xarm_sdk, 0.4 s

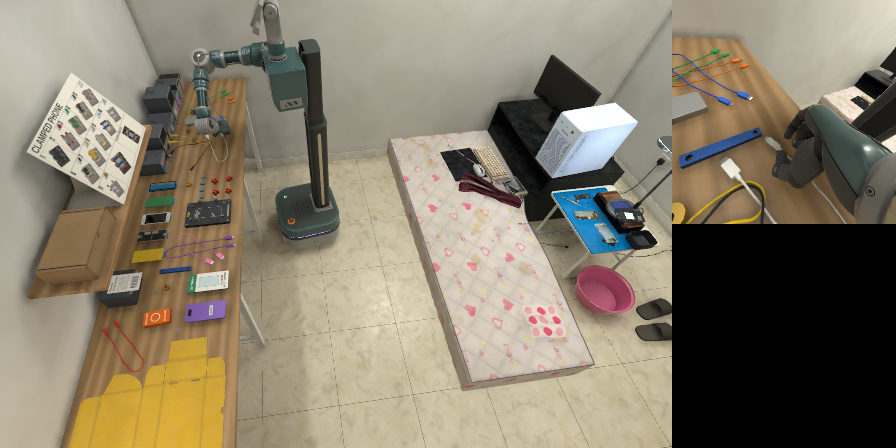R 406 -125 34, 17 -38 -91, -83 -55 7, 10, tips 17 29 107, 18 65 108, 6 43 74, -10 40 66, -22 39 60. Base. Camera 209 1564 1305, -15 -58 -80, -96 26 -1
arm.set_servo_cartesian([405.8, -125.3, 34.2, 175.7, -24.3, -55.0])
arm.set_gripper_position(88)
arm.move_thumb(17.3, 29.2, 106.7)
arm.move_index(17.6, 64.8, 107.8)
arm.move_middle(6.3, 43.4, 74.1)
arm.move_ring(-10.1, 40.3, 66.2)
arm.move_little(-21.7, 39.4, 59.8)
base.move(0.0, 0.0, 0.0)

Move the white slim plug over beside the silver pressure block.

arm.set_servo_cartesian([404.3, -128.7, 29.5, 175.6, -24.1, -58.8])
arm.set_gripper_position(85)
arm.move_thumb(17.3, 29.0, 106.7)
arm.move_index(17.1, 64.8, 107.7)
arm.move_middle(6.2, 43.8, 74.8)
arm.move_ring(-10.0, 40.6, 66.1)
arm.move_little(-21.4, 39.4, 60.0)
base.move(0.0, 0.1, 0.0)
